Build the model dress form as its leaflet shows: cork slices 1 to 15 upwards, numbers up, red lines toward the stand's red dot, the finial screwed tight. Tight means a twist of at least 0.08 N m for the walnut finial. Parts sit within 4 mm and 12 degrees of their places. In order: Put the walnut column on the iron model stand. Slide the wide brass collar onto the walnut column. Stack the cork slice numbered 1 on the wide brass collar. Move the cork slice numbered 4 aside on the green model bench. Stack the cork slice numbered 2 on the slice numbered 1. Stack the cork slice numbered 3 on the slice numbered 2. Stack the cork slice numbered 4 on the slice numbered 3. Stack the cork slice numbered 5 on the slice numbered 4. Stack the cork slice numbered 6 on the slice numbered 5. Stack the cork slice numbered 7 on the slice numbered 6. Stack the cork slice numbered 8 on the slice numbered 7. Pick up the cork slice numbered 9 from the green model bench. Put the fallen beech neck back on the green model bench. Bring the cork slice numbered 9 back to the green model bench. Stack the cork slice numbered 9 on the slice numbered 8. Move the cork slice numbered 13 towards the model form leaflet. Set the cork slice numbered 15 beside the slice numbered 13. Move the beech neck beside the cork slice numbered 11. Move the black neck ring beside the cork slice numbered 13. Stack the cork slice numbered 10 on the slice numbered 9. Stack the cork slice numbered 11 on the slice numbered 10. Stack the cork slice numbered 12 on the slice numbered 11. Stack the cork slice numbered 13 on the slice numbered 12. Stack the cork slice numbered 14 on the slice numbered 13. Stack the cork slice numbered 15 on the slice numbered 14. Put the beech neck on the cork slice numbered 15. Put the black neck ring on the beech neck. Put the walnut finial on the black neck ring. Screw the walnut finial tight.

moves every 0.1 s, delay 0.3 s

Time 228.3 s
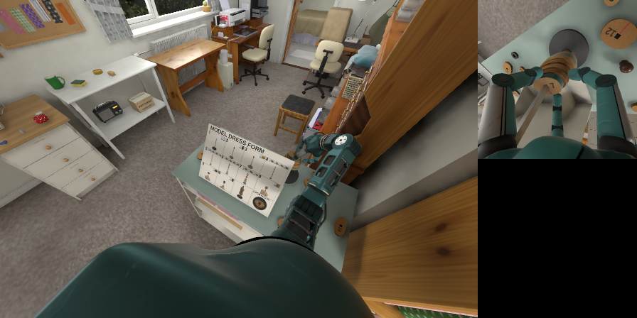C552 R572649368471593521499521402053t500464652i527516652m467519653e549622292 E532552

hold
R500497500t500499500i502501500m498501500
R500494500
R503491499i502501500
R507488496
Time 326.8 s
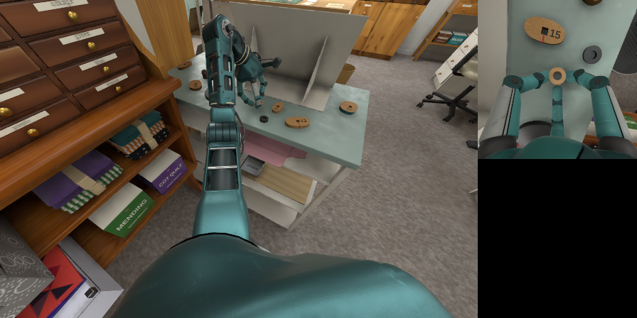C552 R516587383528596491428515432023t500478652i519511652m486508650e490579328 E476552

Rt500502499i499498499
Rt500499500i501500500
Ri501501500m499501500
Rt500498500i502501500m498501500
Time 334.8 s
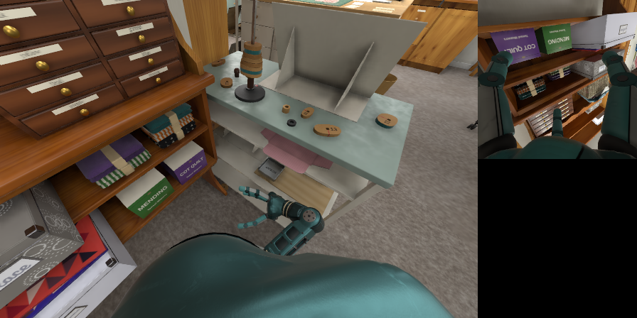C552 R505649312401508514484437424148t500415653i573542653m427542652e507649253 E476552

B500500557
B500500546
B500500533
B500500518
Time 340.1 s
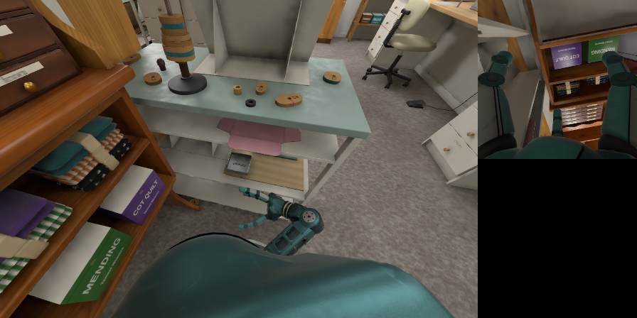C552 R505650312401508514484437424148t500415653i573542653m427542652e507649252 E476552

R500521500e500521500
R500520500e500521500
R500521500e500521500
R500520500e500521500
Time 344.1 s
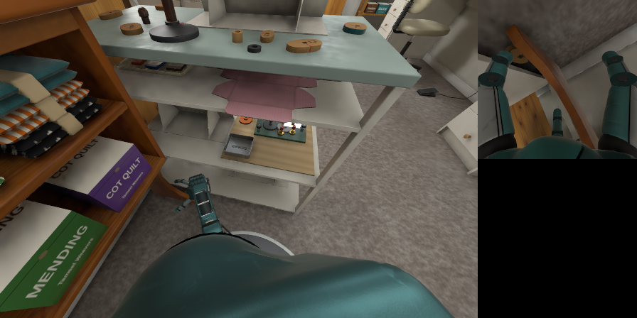C552 R428698342428569508433433468148t500415653i573542653m427542652e484645271 E476552

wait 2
R496500508
R491501515
R485504515
R482508511
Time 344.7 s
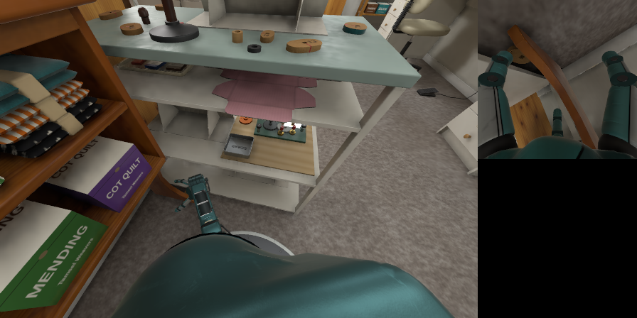C552 R428699343429569509432434469148t500415653i573542653m427542652e483645272 E476552

R479511510
R479513509
R480514507
R484513506
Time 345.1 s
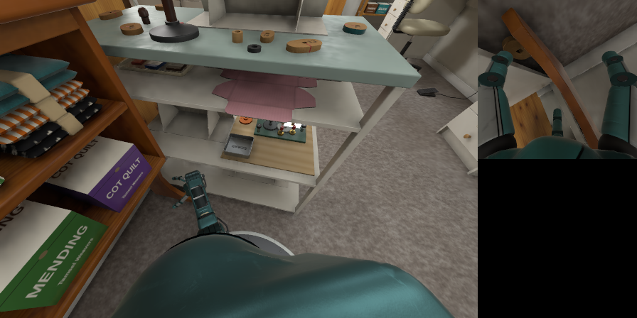C552 R422700349428569508432434469148t500415653i573542653m427542652e479642279 E476552

R488512504
R492512502
R495509501
R497506501
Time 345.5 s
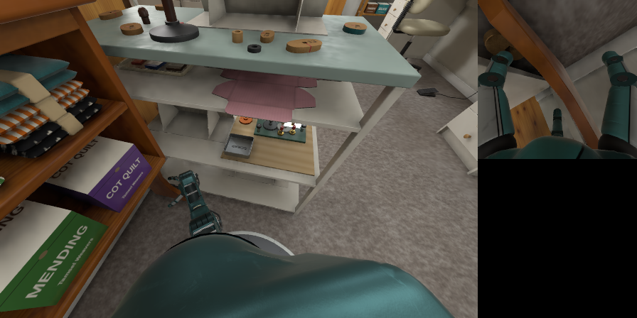C552 R414706352428569508432434469148t500415653i573542653m427542652e473636285 E476552

R499504500
R500503500
hold
hold
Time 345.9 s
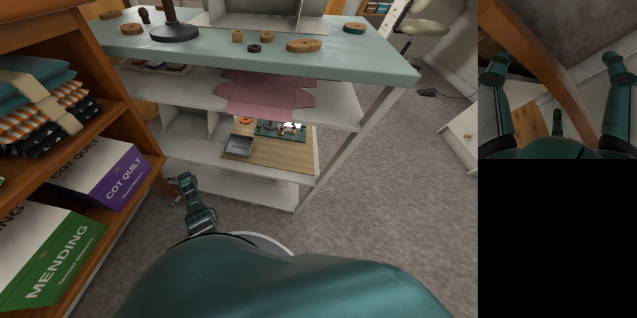C552 R411710353428569508432434469148t500415653i573542653m427542652e470634289 E476552

R503501500
R505501499t500498499
R509501498
R512501497
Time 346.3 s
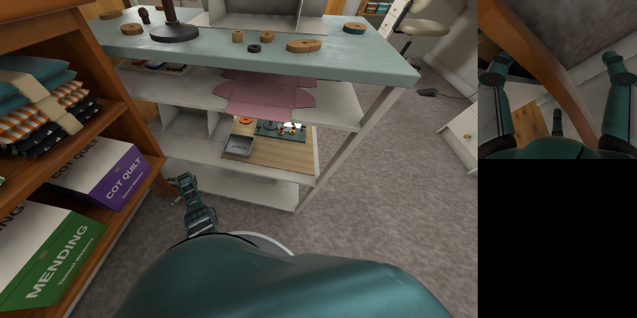C552 R411711353429570509432434469148t500417653i573542653m427542652e470633289 E476552

R514501496500500499500t500498499
R515501496500500498500
R516501496499500497500t500498499
R516502496499500497500t500498499
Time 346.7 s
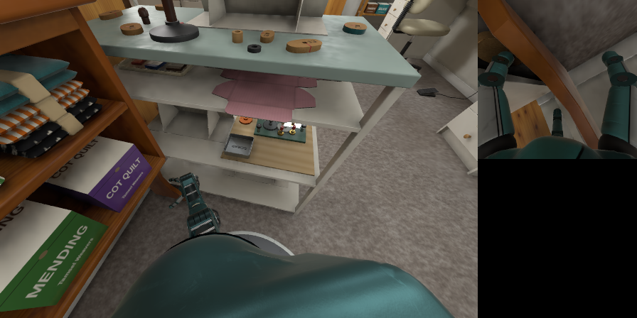C552 R415711352429570509432434469148t500417653i573542653m427542652e473635287 E476552

R516502496499500497500
R516502495499500497500
R515502495500500497500t500498500
R514502495500500497500
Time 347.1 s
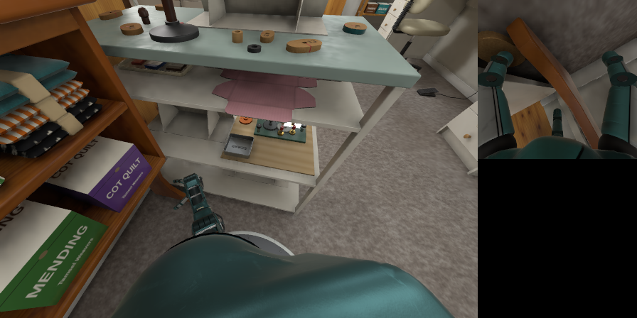C552 R421711350431572508429437469148t500416652i573542653m427542652e476638283 E476552

R511501496
R507501497499500498500
R504501499
Rt500498499
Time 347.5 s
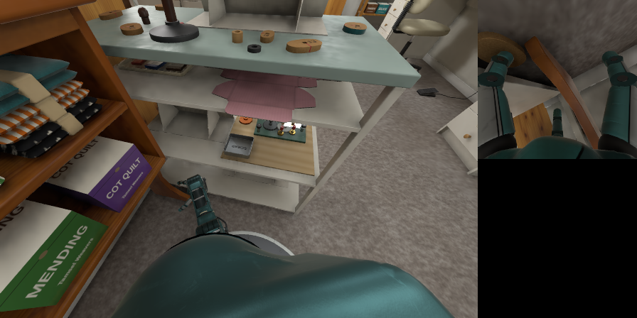C552 R428712348435575508426440469148t500416653i573542653m427542652e479641280 E476552

R501501500
hold
hold
R502501498
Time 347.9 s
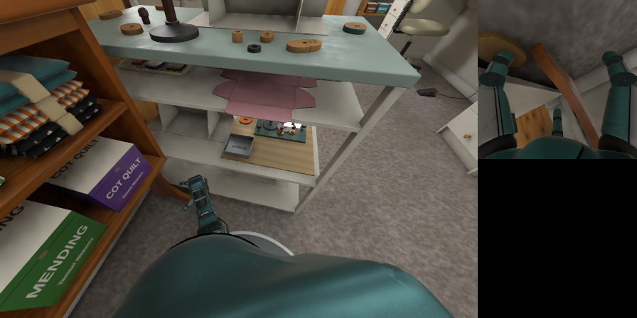C552 R430712348436577508425441469148t500416653i573542653m427542652e480641279 E476552

R504501496500499499500t500497499
R507501493499498498500
R508502490499497497500
R508502486500495496500
R507503482500493496500
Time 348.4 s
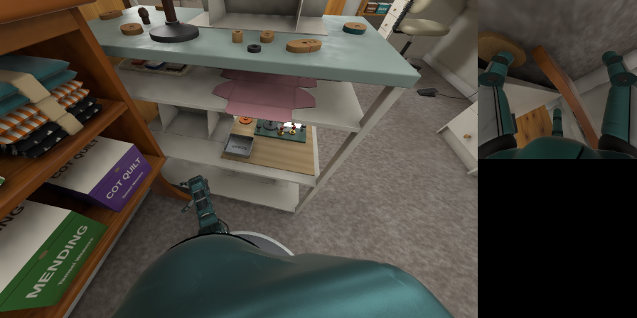C552 R431712347437577507425442468148t500416653i573542653m427542652e480642279 E476552

R505503479499493496500
R504503477499493495500
R502502476500493496500t500500499
R501502476500493497500
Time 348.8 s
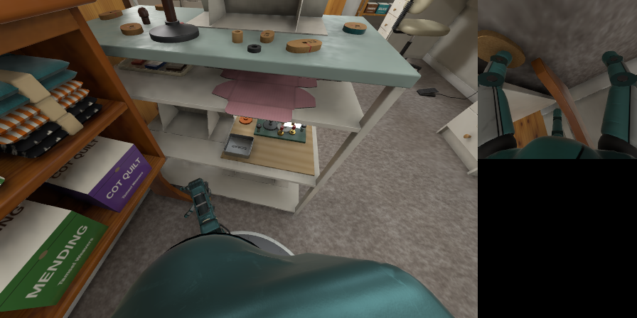C552 R435713340441581502425446462148t500414652i573542653m427542652e482644274 E476552

R500502477500493497500t500501500
R500502480500493498500t500501501
R500501483500494499500
R500501487499496499500t500501501
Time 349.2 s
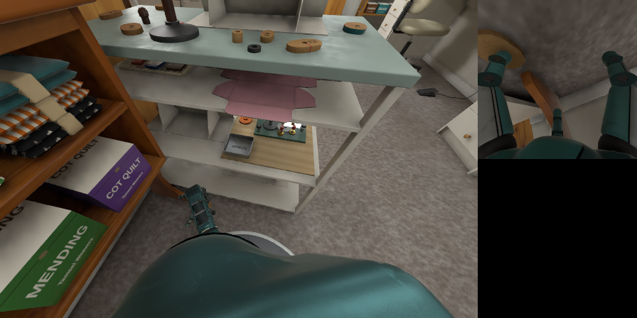C552 R436714330447585496425451455148t500414651i573542653m427542652e483647267 E476552

R500501491
R500501494499499500500t500501501
Rt500502501
hold
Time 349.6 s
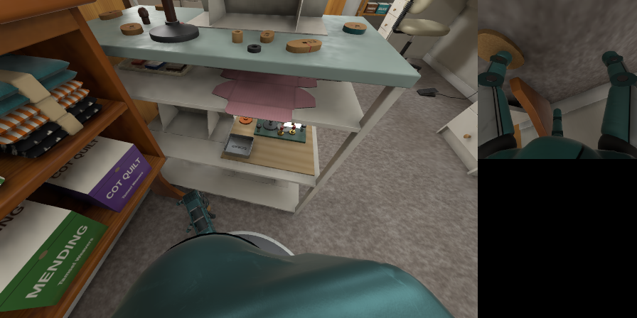C552 R436715323449586492428453449148t500415652i573542653m427542652e485648262 E476552

hold
hold
Rt500501500
hold
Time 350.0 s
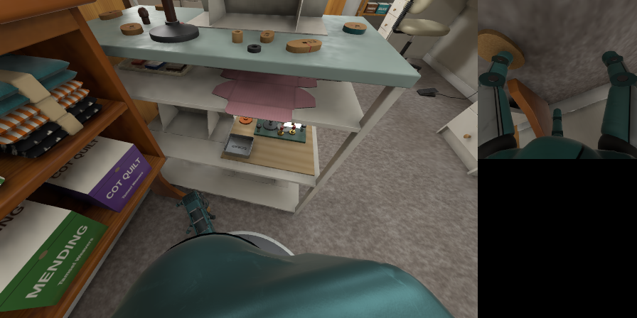C552 R436715322450586492428453449148t500416653i573542653m427542652e485648261 E476552

hold
R498500500500503500500
R496501499500506500500
R495501499500509500500
R495501499500511500500
R495501499499512500500
R496501499499511500500
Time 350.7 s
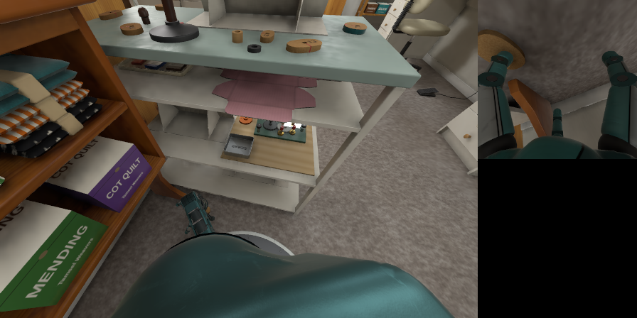C552 R435715322450586495425454453148t500416652i573542653m427542652e485648261 E476552

R497501500499509500500
R498501501500508500500
hold
hold
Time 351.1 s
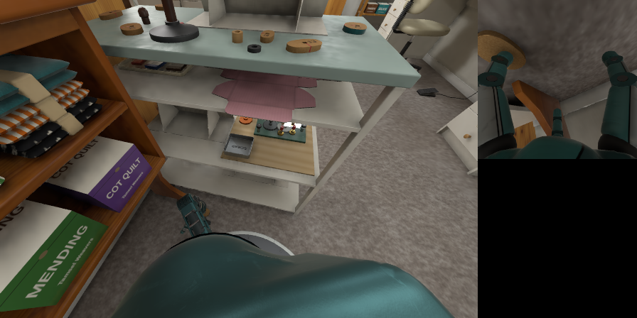C552 R433715322450587503418454466148t500416653i573542653m427542652e484648260 E476552

hold
hold
Rt500499500
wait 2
R500498500
R500494500t500502500i497498500m503498501
R500487501500500502500t500508500i492496500m508495500
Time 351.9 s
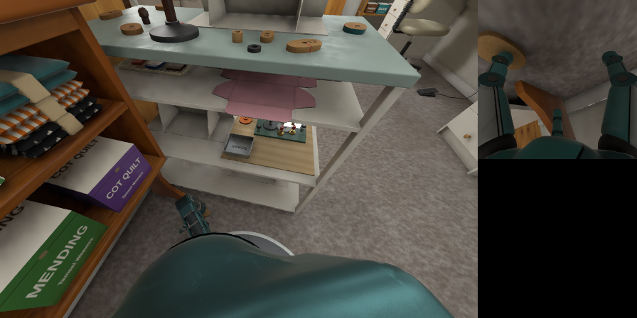C552 R433715323451587506416455470148t500416653i573542653m427542652e484648260 E476552

R501483503499502502500t500512500i490494500m511494500
R502489507493508502500t500510500i491495500m510494500
R504497511486514502500t500507500i491495500m510494500
R509500510481519502500t500505500i491495500m510494500
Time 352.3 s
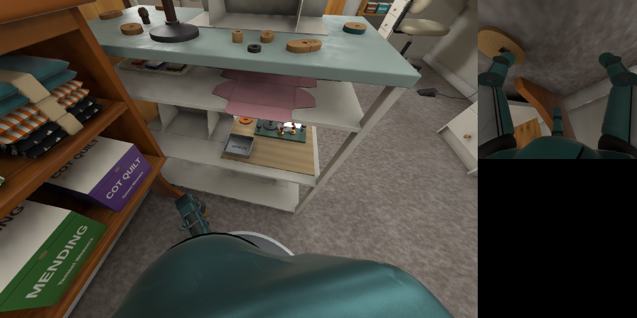C552 R433711323449586506417453470139t500422653i567539653m433539653e484649259 E476552

R514498505480522502500t500505500i491495500m510494500
R518497498480524503500t500506500i491495500m510494500
R521498493481525504500t500507500i490494500m510494500
R521501491483526505500t500508500i490494500m510494500
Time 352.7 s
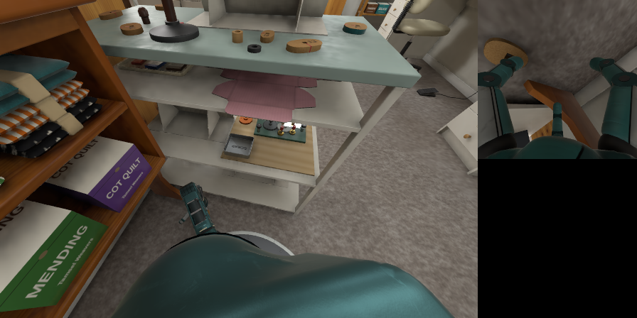C552 R436709326448585500415448500113t500432653i556532653m446531653e482646267 E476552

R519504493484526506500t500509500i490494500m510494500
R515505498484526507500t500509500i490494500m504498500
R511506502485526507500t500509500i496497500m504497500
R509508508486526507500t500508500i496498500m503498500
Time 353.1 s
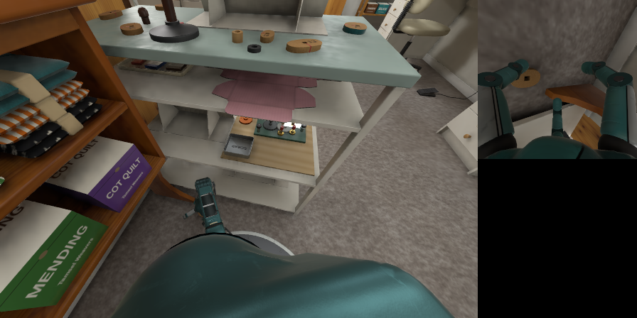C552 R444709323441581499427448545089t500441653i544525653m458524653e486646270 E476552

R507508512486526507500t500510500
R506506512488522506500t500503499i494496499m505497499
R505505510491516504500t500502500i499500500m501499500
R503503508495510502500t500503500
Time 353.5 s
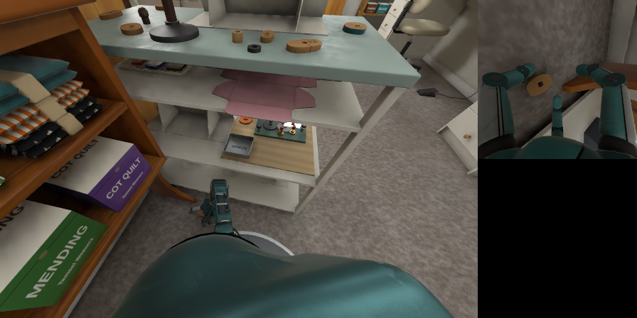C552 R449712325434575506458456579072t500452653i537521653m463521653e490646272 E476552

R502501504497506501500t500503500i502501500
R501501501498503501500
hold
R500500501
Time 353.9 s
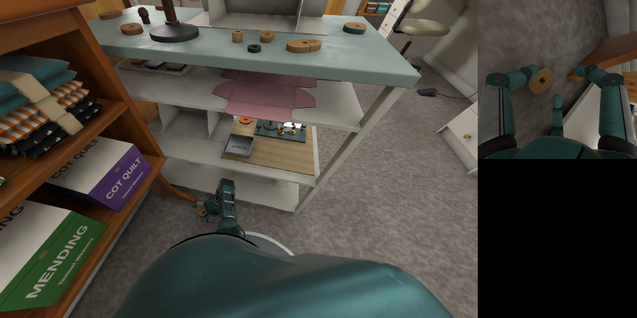C552 R450714329432572512478464591066t500457653i535520653m465520653e492644276 E476552

hold
hold
hold
hold
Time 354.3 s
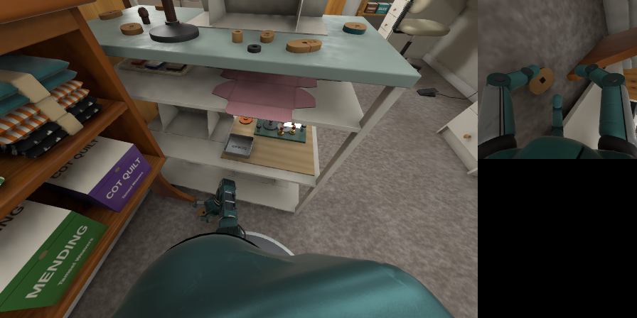C552 R451714330431572512480465592066t500458653i536521652m465520653e492644277 E476552

R500506501501500502500
R500512501501500504500
R500515501501500506500
R500517500501500507500
R500515501501500506500
R500511500501500503500
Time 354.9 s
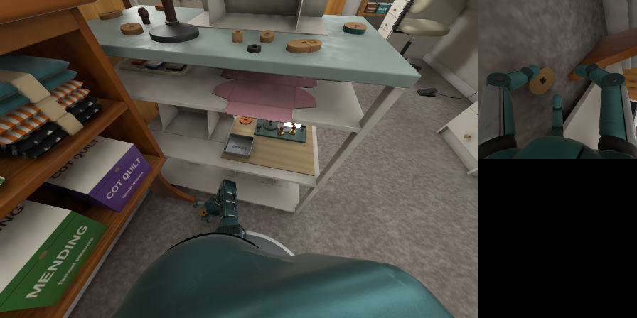C552 R451716330429569513481464591066t500458653i536521652m465520653e493643278 E476552

R499507500
R499505500
R499503500500500500500
R500502500
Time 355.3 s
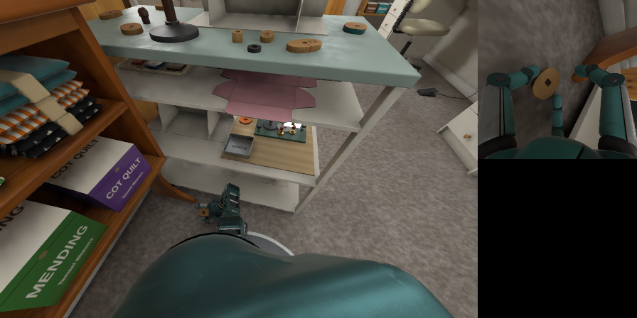C552 R450722330424563514484461591066t500458653i536521652m465520653e494640285 E476552

hold
Rt500502500i498499500m503498500
Rt500508500i493496500m508496500
Rt500502501i499499500m502499500
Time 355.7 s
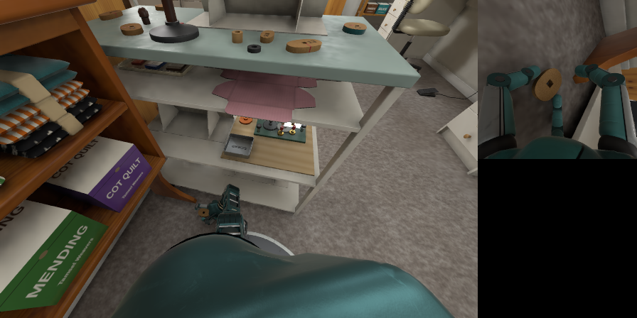C552 R450723330423563513484461591065t500460652i536521652m465520653e494639287 E476552

Rt500504499i494496498m506497498
Rt500504499i494497498m506497498
hold
R500499500i497498500
R500496500t500504499i498499500m505497499
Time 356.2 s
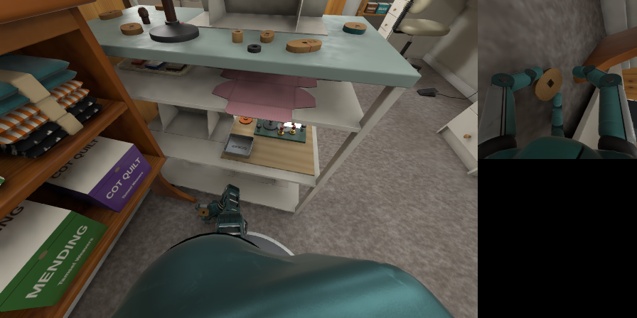C552 R450723330424563514484461591053t500464652i530517652m470517652e494639287 E476552

R501493500
R501489500500500498500
R501486499499500496500
R501484499499500495500
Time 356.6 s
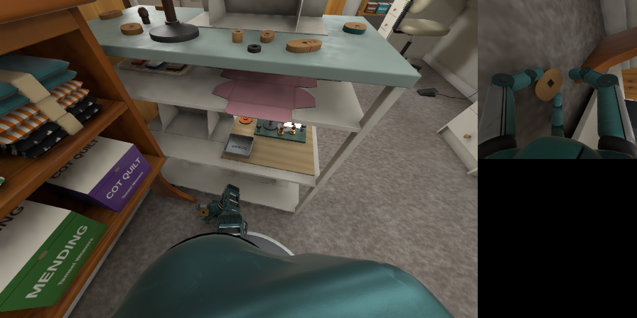C552 R450723330424563514484461591049t500465652i526515651m471517652e494640286 E476552

R501484500499500494500
R501486500499500494500
R501489500499500495500
R500494500
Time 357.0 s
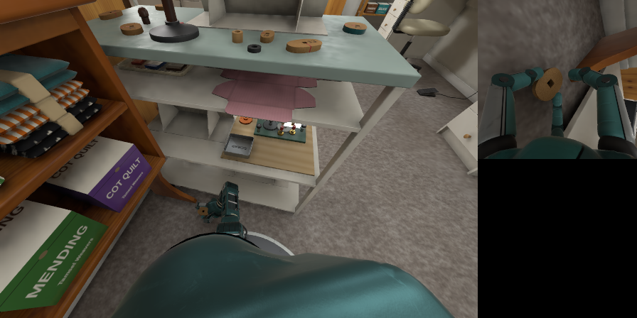C552 R451717330427567513482463591049t500465652i526515651m471517652e493643279 E476552

R499497500500500499500
R500498500
hold
hold
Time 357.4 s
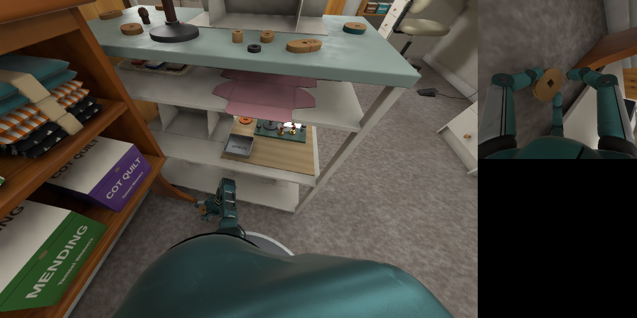C552 R451713330432572513480465592049t500465652i526515651m471517652e492644277 E476552

hold
R490500500503495499500
R481499499507490496500
R476497497512487491500
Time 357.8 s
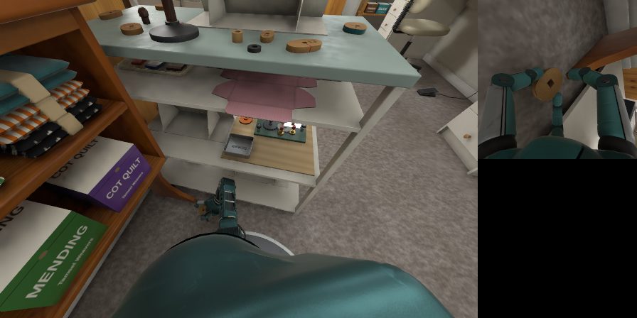C552 R451712330432573512480465592049t500465652i526515651m471517652e492644276 E476552

R479494495515487487500
R497491495515495484500
R516487496514503485500
R521488494512504492500
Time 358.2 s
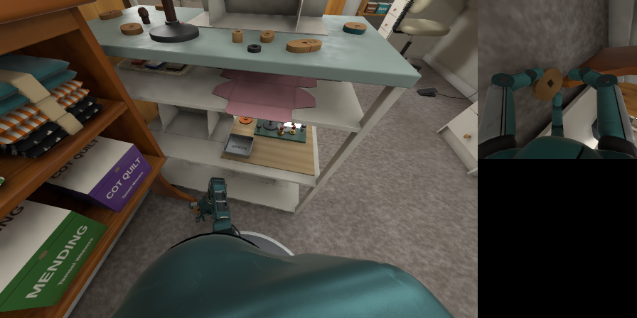C552 R444712329437577512463457582049t500465652i525515651m471517652e489645275 E476552

R515492493510500498500
R507497495506499500500
R502499499
R500500500500500500500
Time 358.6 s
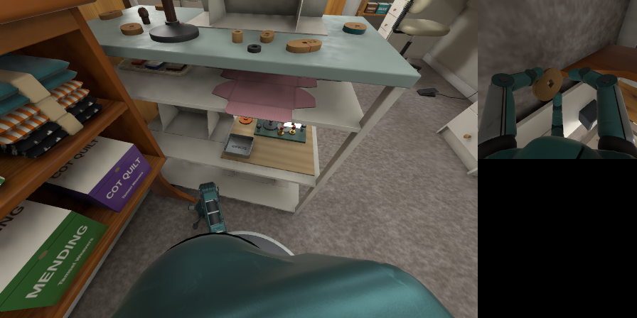C552 R449707327451583528455449573049t500465652i525515651m471517652e489648263 E476552

hold
hold
R500498500
R500495500e500496501
R500492500e500491501
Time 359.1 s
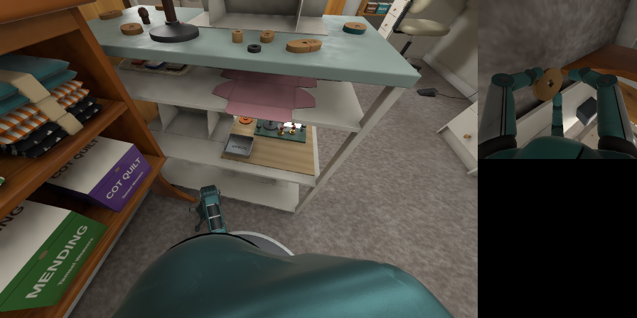C552 R450706327451582531455446571049t500465652i525515651m471517652e491649259 E476552

R500489501e500488501
R500486500e500485500
R500482500e500482500
R500479500e500480500
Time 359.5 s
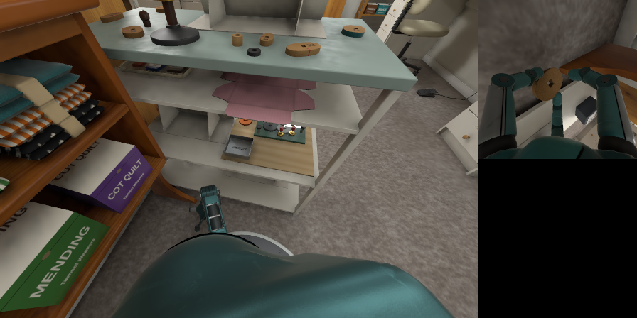C552 R450706327451582531455446571049t500465652i525515651m471517652e491650259 E476552

R500477500e500479500
R500474500e500479500
R500476500e500479500
R500478500e500479500
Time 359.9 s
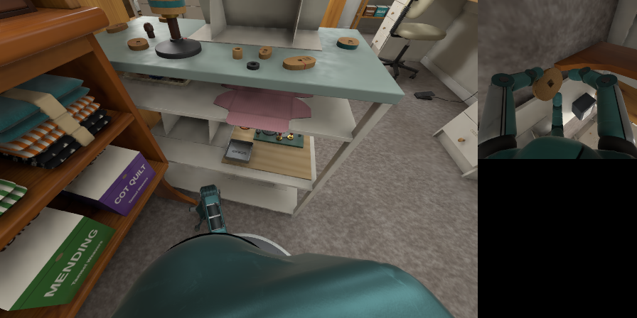C552 R450706327451582531455446571049t500465652i525515651m471517652e491650259 E476552

R500479500e500479500
R500479500m504496499e500479500
R500480500m504496499e500479500
R500479500m504496499e500479500
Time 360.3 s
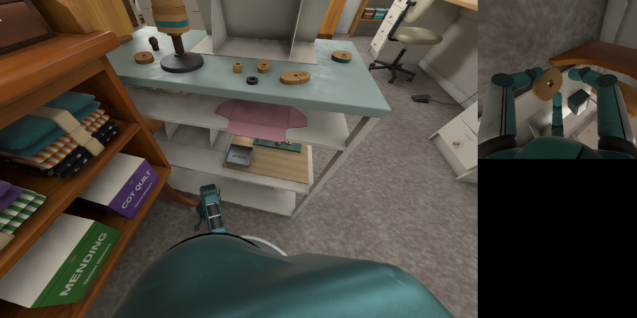C552 R450705327451582531455446571049t500465652i525515651m471517652e491650259 E476552

R500478500m504496499e500479500
R500479500m504496499e500479500
R500479500m504496499e500479500
R500480500m504496499e500479500
